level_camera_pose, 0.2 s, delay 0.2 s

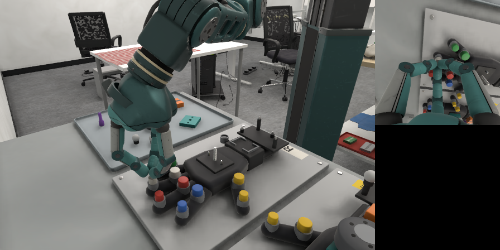R -69 259 337, -1 100 0, 96 1 28, 3, tips 0 -10 150, 8 5 150, -8 5 150. Base. Camera 332, -1 47 88, 100 3 0
R483565334499600500596501528003t500500500i500500500m500500500 B500500500

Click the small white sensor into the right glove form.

R483565335500600500596500528022t500491502i509505502m491505502
